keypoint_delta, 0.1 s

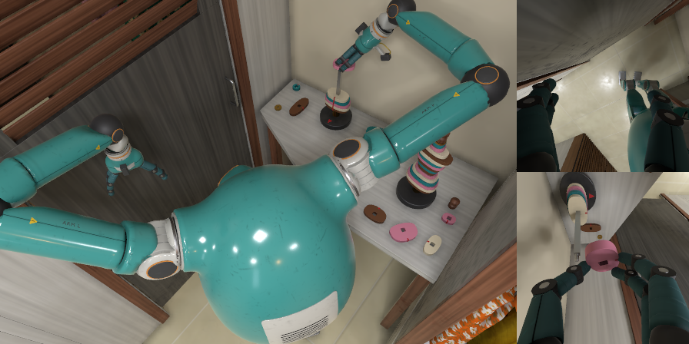R 190 784 935, -51 82 24, -56 -11 -82, 33, tips 0 -26 145, 12 29 147, -12 20 145. L -426 828 552, -9 100 4, 96 8 27, 126, tips 0 75 145, 12 -74 147, -12 -74 147. Base. Camera 1113, -9 82 56, 99 10 0

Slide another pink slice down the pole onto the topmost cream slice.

R496491531508495510511496546t500507498i500489497m500500500 L500500500 B500500500
